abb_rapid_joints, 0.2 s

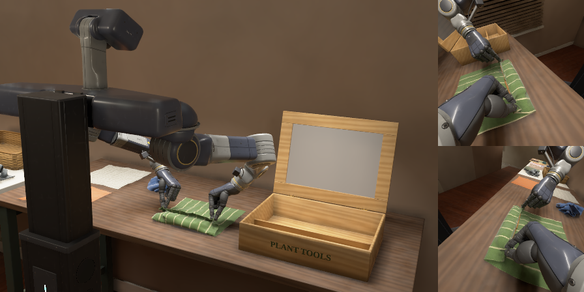R joints 21 79 -116 41 -33 78 103, 503 -112 872, -41 1 -91, 0 100 0, 0, tips 16 42 125, 20 53 126, 6 45 63, -10 43 56, -22 42 51. L joints 21 78 -113 40 -36 78 104, 503 107 872, -41 0 -91, 0 100 0, 0, tips 13 -40 125, 16 -53 126, 6 -45 63, -10 -43 56, -22 -42 51. Torso joints 619. Base. Camera -863 -817 1538, 86 44 -25, 46 -89 2
T_ROB_R: MoveAbsJ [21.1,78.5,-115.8,40.5,-33.5,77.6,102.5], vmax, fine, tool0;
T_ROB_R: g_MoveTo 0.0;
T_ROB_R: Set_thumb [15.6,41.6,125.0];
T_ROB_R: Set_index [19.9,52.6,126.2];
T_ROB_R: Set_middle [6.3,44.7,62.7];
T_ROB_R: Set_ring [-10.4,43.2,56.1];
T_ROB_R: Set_little [-21.9,41.7,51.0];
T_ROB_L: MoveAbsJ [20.8,77.6,-113.0,40.2,-36.4,78.1,103.5], vmax, fine, tool0;
T_ROB_L: g_MoveTo 0.0;
T_ROB_L: Set_thumb [12.7,-40.4,125.1];
T_ROB_L: Set_index [16.2,-53.2,126.1];
T_ROB_L: Set_middle [6.4,-44.6,62.9];
T_ROB_L: Set_ring [-10.0,-43.3,56.0];
T_ROB_L: Set_little [-21.8,-41.7,50.9];
Set_torso [619.3];
Set_base [0.0,0.0,0.0];

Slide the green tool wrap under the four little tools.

T_ROB_R: MoveAbsJ [16.4,75.3,-115.4,30.2,-32.8,82.9,100.6], vmax, fine, tool0;
T_ROB_R: Set_thumb [16.1,55.6,120.0];
T_ROB_R: Set_index [19.1,38.6,120.7];
T_ROB_R: Set_middle [6.3,44.5,63.3];
T_ROB_R: Set_ring [-10.5,43.5,55.8];
T_ROB_R: Set_little [-21.2,40.9,51.6];
T_ROB_L: MoveAbsJ [15.8,74.4,-112.5,29.4,-35.4,83.6,101.1], vmax, fine, tool0;
T_ROB_L: Set_thumb [16.7,-61.2,117.2];
T_ROB_L: Set_index [19.9,-34.0,118.2];
T_ROB_L: Set_middle [6.4,-44.1,63.3];
T_ROB_L: Set_ring [-10.1,-43.6,55.8];
T_ROB_L: Set_little [-21.2,-41.0,51.2];
